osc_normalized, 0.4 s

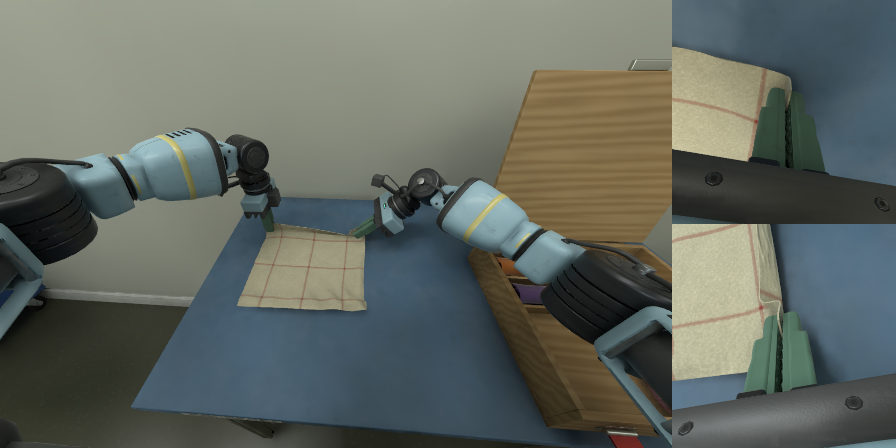R 646 -16 27, -1 70 -71, 100 1 0, 2. L 644 226 33, -1 -5 -100, 100 1 -1, 2. Base. Head 5 42. Camera 207 7 448, 74 6 -67, 9 -100 0

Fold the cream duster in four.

[0.072, 0.053, -0.011, 0.003, -0.006, 0.001, 0.42, 0.061, 0.000, -0.019, 0.000, 0.000, 0.000, 0.32, 0.000, 0.000, 0.000, 0.000, 0.000]
